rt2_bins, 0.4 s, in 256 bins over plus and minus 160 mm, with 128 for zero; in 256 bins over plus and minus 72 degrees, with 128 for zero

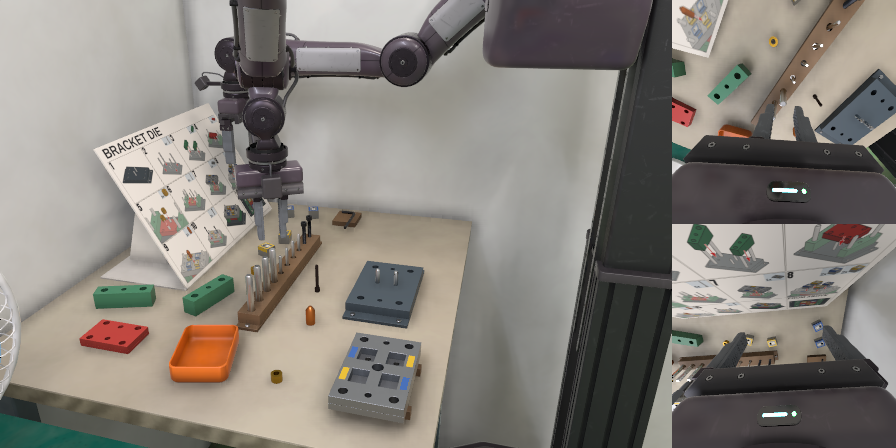R 650 -226 188, 0 0 -100, 0 -100 0, 110. L 475 40 127, 0 0 -100, -87 -50 0, 28. Camera 108 883 531, 26 -88 -39, -96 -28 -1

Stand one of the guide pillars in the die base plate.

0 128 128 128 128 128 128 0 128 128 103 128 128 128 191
